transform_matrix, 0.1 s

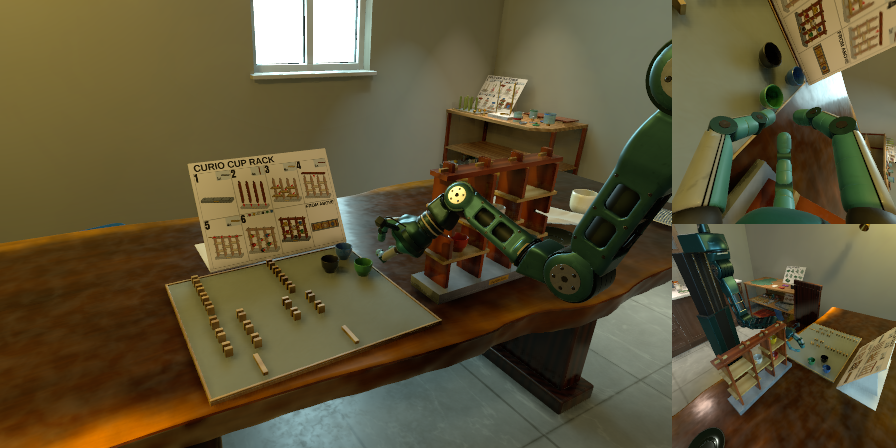R 595 -80 120, 77 -25 -59, 1 -92 40, 26, tips 0 -21 153, 18 11 152, -18 11 152. Base. Camera 56 771 605, 58 -71 -39, -77 -64 2
matrix: 0.635 0.011 0.772 0.595 0.316 -0.916 -0.247 -0.080 0.705 0.401 -0.586 0.120; gripper: 0.026; thumb: 0.000 -0.021 0.153; index: 0.018 0.011 0.152; middle: -0.018 0.011 0.152
base: 0.000 0.000 0.000

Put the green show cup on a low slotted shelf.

matrix: 0.684 -0.012 0.730 0.621 0.277 -0.921 -0.275 -0.080 0.675 0.390 -0.626 0.086; gripper: 0.025; index: 0.018 0.010 0.152; middle: -0.018 0.010 0.153
